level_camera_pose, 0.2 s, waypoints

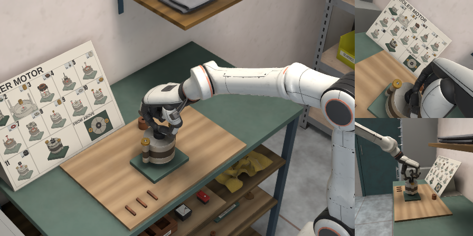R -32 1187 1256, -3 100 2, -78 -4 62, 0, tips 24 53 149, 27 78 151, 9 61 97, -14 57 88, -30 57 79. Camera 1325, 1 67 74, 100 -2 0
R492797564497600502422496562000t500500500i500500500m500500500r500500500l500500500

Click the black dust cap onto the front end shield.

R493804563499600501422498562000t502511500i501493499m500500496r500501496l500501497
